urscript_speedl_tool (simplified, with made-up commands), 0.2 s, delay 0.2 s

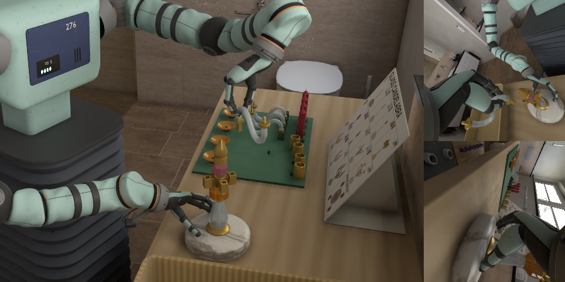R 1 782 1038, 74 59 -32, 45 -8 89, 79, tips 3 -6 103, 13 87 104, 3 85 105. L 67 474 1007, 3 100 -4, 87 -1 48, 6, tips 13 -27 104, 20 -46 106, 5 -46 105. Base. Camera 818, 1 48 88, 100 -2 0

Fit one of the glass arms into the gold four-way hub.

right: speedl(in_tool([0.000, -0.002, -0.001, 0.00, 0.00, 0.00]), a=5)
right: rq_move(7)
right: set_thumb([0.000, 0.000, 0.000])
right: set_index([0.000, 0.000, 0.000])
right: set_middle([0.000, 0.000, 0.000])
left: speedl(in_tool([-0.008, -0.039, 0.193, 0.02, 0.02, 0.19]), a=5)
left: rq_move(255)
left: set_thumb([0.000, 0.000, 0.000])
left: set_index([0.000, 0.000, 0.000])
left: set_middle([0.000, 0.000, 0.000])
set_base([0.000, 0.000, 0.00])
